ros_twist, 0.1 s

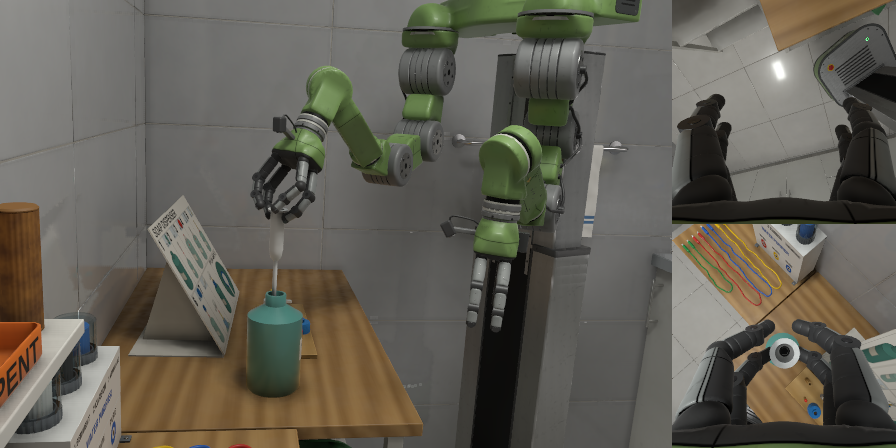R 595 105 1118, 50 24 -83, 48 -87 3, 18, tips 19 -17 147, 18 17 146, -18 18 147, -18 -18 147. L 319 352 986, 8 0 -100, -67 -74 -5, 126, tips 18 74 147, 18 -74 147, -18 -74 147, -18 74 147. Base. Camera 991 1092 1308, -46 -87 -20, -89 46 5

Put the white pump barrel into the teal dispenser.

right_twist: {linear: {x: 0.001, y: -0.002, z: -0.185}, angular: {x: 0.00, y: 0.00, z: 0.00}}
right_gripper: {position: 0.018}
right_thumb: {thumb_x: 0.000, thumb_y: 0.000, thumb_z: 0.000}
right_index: {index_x: 0.000, index_y: 0.000, index_z: 0.000}
right_middle: {middle_x: 0.000, middle_y: 0.000, middle_z: 0.000}
right_ring: {ring_x: 0.000, ring_y: 0.000, ring_z: 0.000}
left_twist: {linear: {x: -0.003, y: -0.002, z: 0.002}, angular: {x: 0.00, y: 0.00, z: 0.00}}
left_gripper: {position: 0.126}
left_thumb: {thumb_x: 0.000, thumb_y: 0.000, thumb_z: 0.000}
left_index: {index_x: 0.000, index_y: 0.000, index_z: 0.000}
left_middle: {middle_x: 0.000, middle_y: 0.000, middle_z: 0.000}
left_ring: {ring_x: 0.000, ring_y: 0.000, ring_z: 0.000}
cmd_vel: {linear: {x: 0.000, y: 0.000}, angular: {z: 0.00}}
